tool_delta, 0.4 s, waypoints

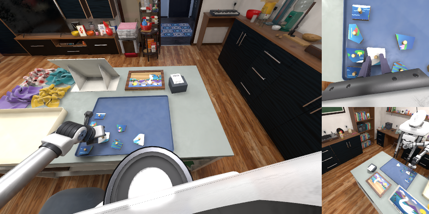R -329 552 228, -12 93 35, 95 0 32, 24. Base. Camera 610, 0 80 60, 100 0 0

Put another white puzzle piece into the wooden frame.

R490499523 B500500500
